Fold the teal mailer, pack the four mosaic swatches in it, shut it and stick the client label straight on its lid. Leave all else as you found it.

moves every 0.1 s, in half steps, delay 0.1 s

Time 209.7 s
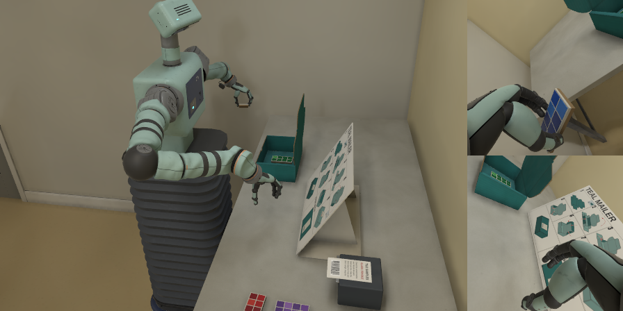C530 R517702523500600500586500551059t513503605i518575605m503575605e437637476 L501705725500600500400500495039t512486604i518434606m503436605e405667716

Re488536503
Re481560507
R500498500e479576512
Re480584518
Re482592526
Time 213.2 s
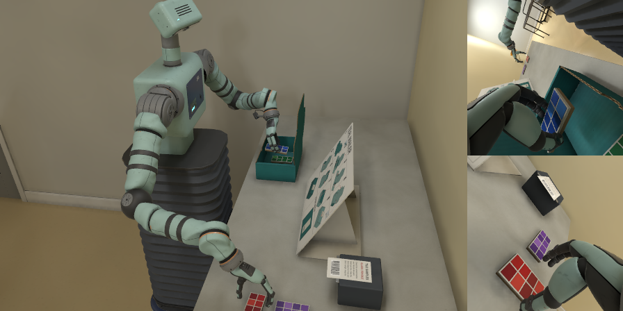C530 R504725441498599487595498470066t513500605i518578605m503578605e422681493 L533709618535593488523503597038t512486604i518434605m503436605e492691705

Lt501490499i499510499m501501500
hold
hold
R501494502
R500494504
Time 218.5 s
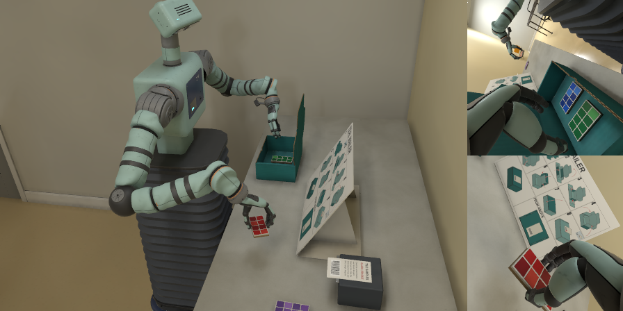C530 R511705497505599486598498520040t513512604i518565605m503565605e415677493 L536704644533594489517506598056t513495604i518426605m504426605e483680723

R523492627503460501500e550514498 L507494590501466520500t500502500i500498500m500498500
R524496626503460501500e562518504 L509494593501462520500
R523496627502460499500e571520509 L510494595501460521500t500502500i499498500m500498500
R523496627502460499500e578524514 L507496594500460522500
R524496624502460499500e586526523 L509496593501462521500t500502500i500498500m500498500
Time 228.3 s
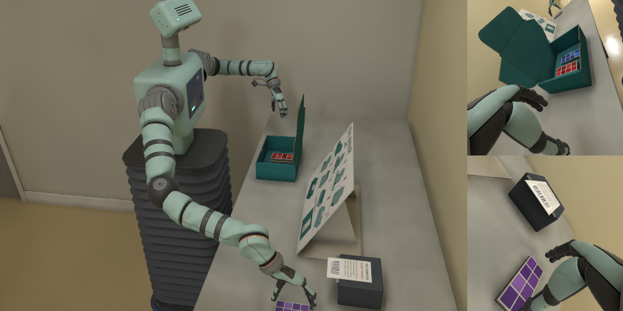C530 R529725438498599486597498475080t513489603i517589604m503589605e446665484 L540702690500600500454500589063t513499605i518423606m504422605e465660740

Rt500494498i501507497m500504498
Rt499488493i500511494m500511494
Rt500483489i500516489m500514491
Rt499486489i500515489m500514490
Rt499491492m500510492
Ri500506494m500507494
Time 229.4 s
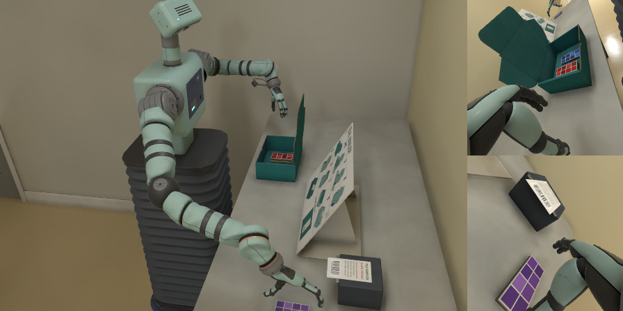C530 R529726438498599486597498475080t513470591i518609591m503609592e446666484 L540702690500600500454500589063t513499605i518423606m504422605e465660740

R498522501t500503503i500494504m500495504
R496520502t500508506i500490508m500490508
R496516502t500510507i500489508m500489508
R498510501t500509506i500488508m500488508
Ri500487507m500488506
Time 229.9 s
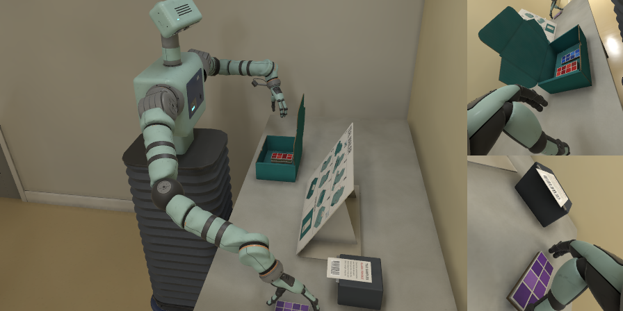C530 R529732438498599486597498476080t513479597i518598600m503599600e448669486 L540702690500600500454500589063t513499605i518423606m504422605e465660740

Rt500504503i500487505m500488504
Rt500505503i500494503m500495502
Rt500507503i500502499m500496500
Rt500504502i500502500m500499500
Rt500509503i500494502m500497500
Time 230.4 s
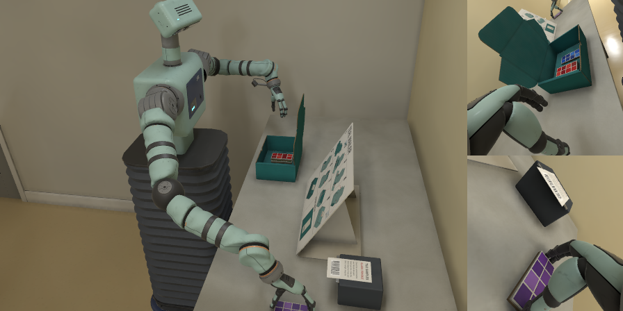C530 R529732438498599486597498475080t512487602i518588604m503586605e448669486 L540702690500600500454500589063t513499605i518423606m504422605e465660740

Rt500515504i500488503m500495501
Rt500519504i500486503m500493501
hold
hold
R496474502t501518504
R494450505i499488502
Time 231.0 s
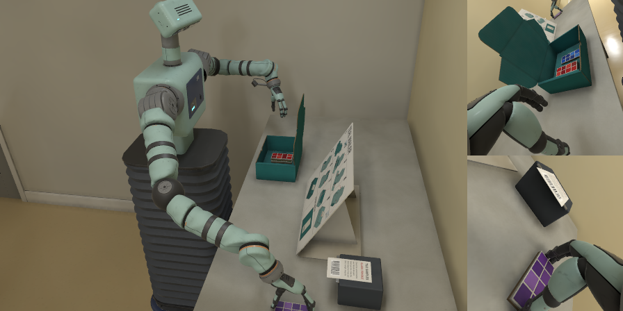C530 R529731438498599486597499475080t512489603i518585605m504585606e448669486 L540702690500600500454500589063t513499605i518423606m504422605e465660740

R484436518
R472428538
R461430563e424458481
R458438584502498499500
R465450603502494499500
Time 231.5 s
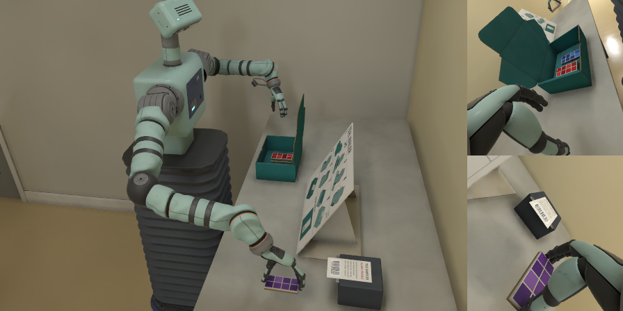C530 R523714449498599485597498475080t513489603i517585605m503585606e434660480 L540702689500600500454500589063t513499605i518423606m504422605e465660740

R474464617503492501500
R482472621503492501500
R490478622503490501500
R499482623501490502500e506516504
R507484625501492502500e525532506
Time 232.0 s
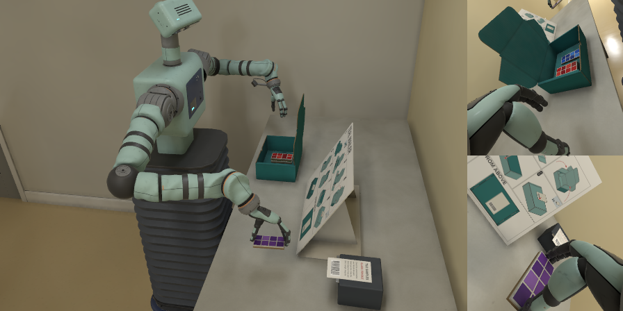C530 R518706481499599485598498483080t513489603i517585605m503585606e422653479 L540702690500600500454500589063t513499605i518423606m504422605e465660740

R511486625503492501500e537540509
R514486617502490499500
R509490571
R502494523
hold
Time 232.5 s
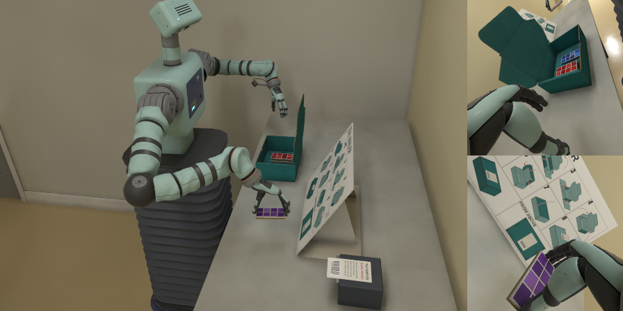C530 R520704507500599485599498489080t513489603i517585605m503585606e431662481 L540703690500600500454500589063t513499605i518423606m504422605e465660740

hold
hold
hold
B498503500
B492512498
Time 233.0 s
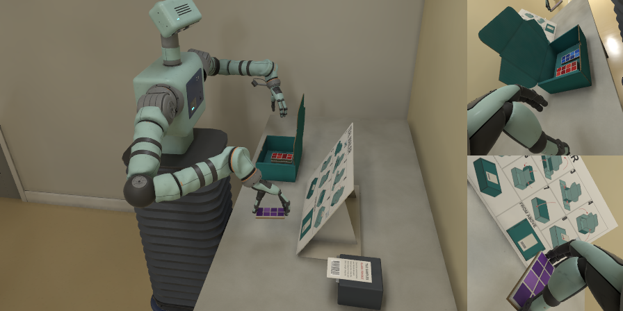C530 R520704507500599485599498489080t513489603i517585605m503585606e431662481 L540702690500600500454500589063t513499605i518423606m504422605e465660740

Rt499518504i500489502 B484524496
B477534494
B472542493
B469546492
B470545492
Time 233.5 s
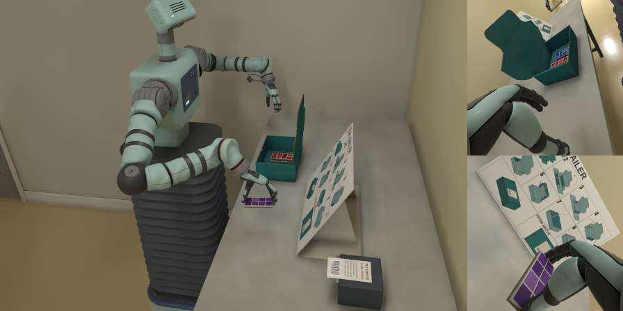C530 R510703525500599485599498487080t512489603i518585605m503585606e422662498 L533702707500600500455500589063t513499605i518423606m504422605e459660756

B473541493
B478534494
B485522496
B493510498
hold
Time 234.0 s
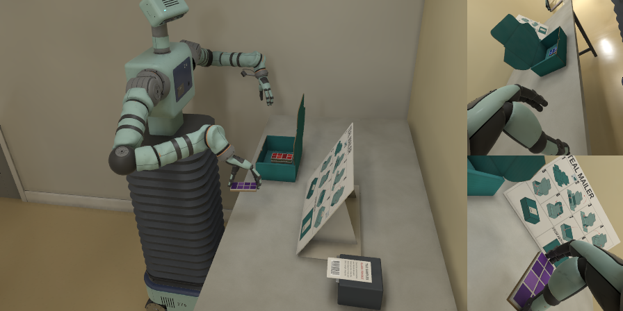C530 R500703544500599485599498485080t512489603i518585605m503585606e410662521 L527703726501600499457501590063t513499605i518423606m504422605e455660777

hold
hold
Rt501518504
hold
hold
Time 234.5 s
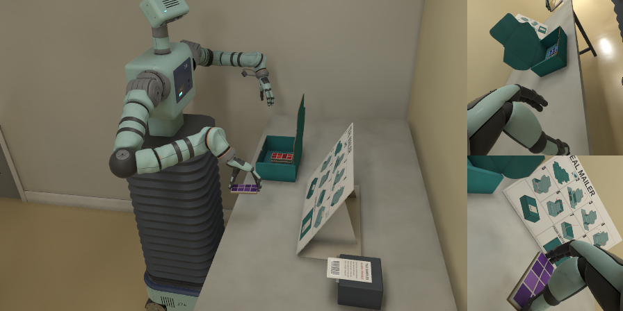C530 R501704543500599486599498485080t512489603i518585605m503585606e410662521 L528702724500600500457500590063t513499605i518423606m504422605e455660778

hold
hold
hold
R519500535500498500500
R538500575
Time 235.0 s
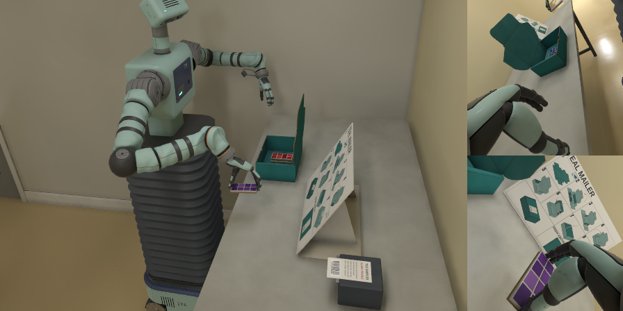C530 R501704544500599486599498485080t512489603i518585605m503585606e410662521 L528702725500600500457500590063t513499605i518423606m504422605e455660778

R545498589500498500500
R545500589500496500500
R544500588
R543500586502496499500
R542500584
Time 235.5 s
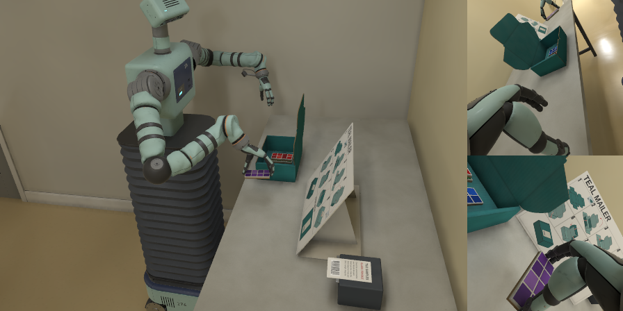C530 R514705568500599485599498488080t512489603i518585605m503585606e432676530 L528703725500600500457500590063t513499605i518423606m504422605e455660778

R541500587
R538500589
R534500590500502500500
R533498589500506500500
R532498590502508499500
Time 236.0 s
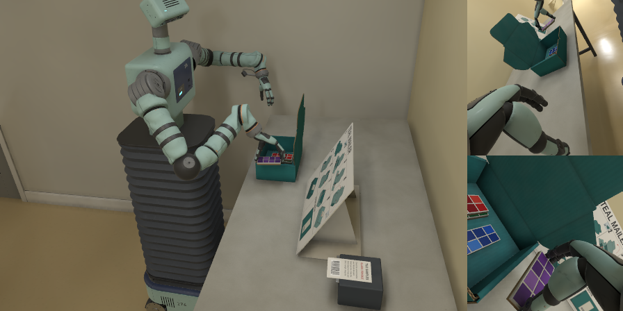C530 R525706593499599485599499487080t512489603i518585605m503585606e453684547 L528703725500600500457500590063t513499605i518423606m504422605e455660778

R530500591501508497500
R530504586501508497500
R522522567502506499500
R514542544e519498531
R507552521e506498506
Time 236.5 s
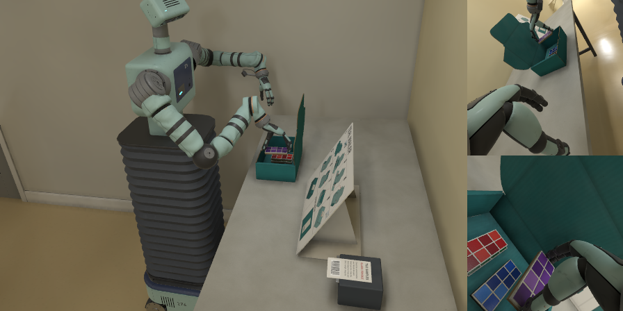C530 R534710616498599486598499480080t512489603i518585605m503585606e466688569 L528703725500600500457500590063t513499605i518423606m504422605e455660778

R499556503e495502496
R495556496502502499500e491504491
R495554496
R496536497
R499518498
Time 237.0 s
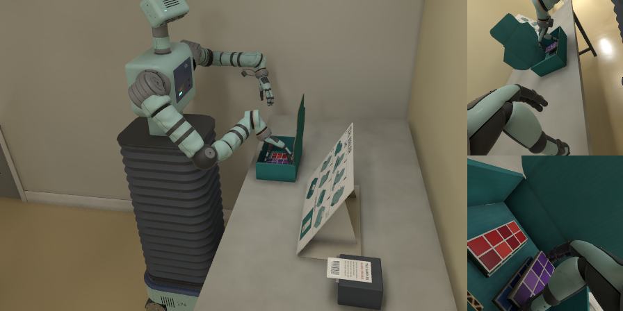C530 R534726617498599486598499479080t512489603i518585605m503585606e465688570 L528702725500600500457500590063t513499605i518423606m504422605e455660778

R499512498
R497510499
R496504497
Rt501513503i500492501m500495500
Rt500504501i500497500m500498500
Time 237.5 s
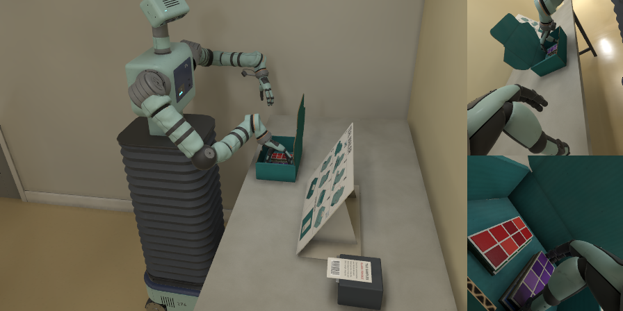C530 R534729617498599486598499479080t512489603i518585605m503585606e465689570 L528703725500600500457500590063t513499605i518423606m504422605e455660778

Rt500499500i500501500m500501500
R497498499i500502500m500502500
Rt500499499i500502500m500502500
Rt500497499i500501500m500502500
Rt500495497i500505498m500507498
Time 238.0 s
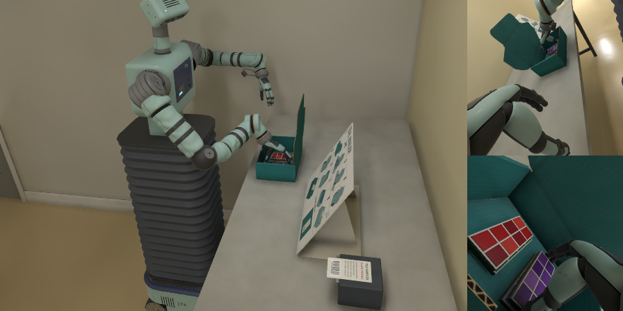C530 R534729617499599486598499479080t513486602i518588605m503587605e464689570 L528703725500600500457500590063t513499605i518423606m504422605e455660778

R499498498t500497498i500506497
Rt500501500m500505498
hold
Rm500501499
hold
